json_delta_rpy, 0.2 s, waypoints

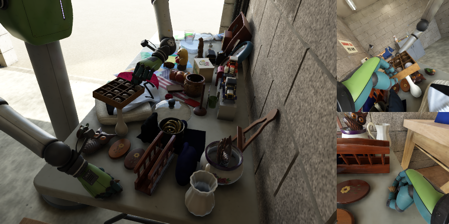R 697 -241 -3, 9 54 -84, 99 -17 0, 9, tips 17 28 106, 18 60 107, 7 43 70, -10 41 62, -22 40 56. L 545 48 206, -7 -56 -83, -16 83 -54, 0, tips 16 -40 124, 25 -55 126, 7 -55 125, -10 -43 55, -22 -42 51. Camera 1095 -555 671, -44 68 -59, 82 57 4

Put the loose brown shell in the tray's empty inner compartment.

{"right": {"position": {"x": 0.0, "y": 0.0, "z": 0.1}, "grip": 0.08, "thumb": {"thumb_x": 0.1, "thumb_y": 0.5, "thumb_z": -0.3}, "index": {"index_x": -0.3, "index_y": -1.3, "index_z": -0.2}, "middle": {"middle_x": -0.1, "middle_y": 0.0, "middle_z": -0.2}, "ring": {"ring_x": 0.0, "ring_y": 0.1, "ring_z": -0.2}, "little": {"little_x": 0.3, "little_y": -0.1, "little_z": -0.1}}, "left": {"position": {"x": -0.1, "y": 0.0, "z": 0.6}, "rotation": {"roll": -0.3, "pitch": 0.0, "yaw": 0.0}, "thumb": {"thumb_x": 2.6, "thumb_y": -15.9, "thumb_z": -5.9}, "index": {"index_x": -3.1, "index_y": 11.4, "index_z": -4.6}, "middle": {"middle_x": -1.1, "middle_y": 8.6, "middle_z": -4.7}, "ring": {"ring_x": -0.1, "ring_y": -0.2, "ring_z": -0.3}, "little": {"little_x": 0.3, "little_y": 0.0, "little_z": 0.0}}}
